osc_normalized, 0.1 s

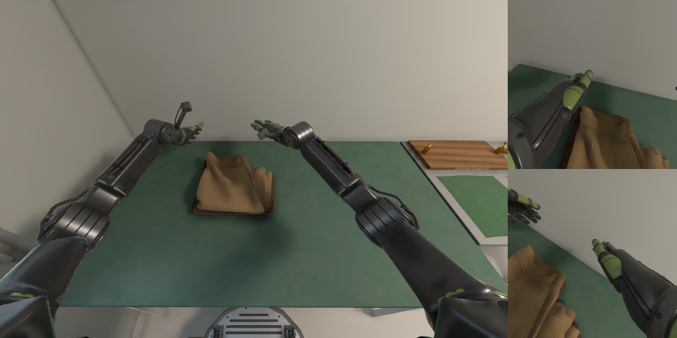R 676 -32 908, 19 32 -93, 94 21 26, 28, tips 55 104 74, 27 143 97, 5 150 106, -18 145 97, -40 122 85. L 679 176 909, 15 -66 -74, -88 -43 20, 29, tips 55 -104 74, 26 -143 97, 5 -153 102, -18 -145 97, -40 -123 85. Base. Head 0 48. Camera 104 1 1407, 67 0 -75, 0 -100 0

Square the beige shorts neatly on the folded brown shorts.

[-0.016, 0.003, -0.009, -0.015, -0.013, 0.030, 0.41, 0.000, 0.000, 0.000, 0.000, 0.000, 0.000, 0.000, 0.000, 0.000, 0.000, 0.000, 0.000, 0.000, 0.000, 0.000, -0.019, 0.022, -0.011, 0.039, -0.043, -0.069, 0.39, 0.000, 0.000, 0.000, 0.000, 0.000, 0.000, 0.000, 0.000, 0.000, 0.000, 0.000, 0.000, 0.000, 0.000, 0.000, 0.000, 0.000, 0.000, 0.000, 0.000]
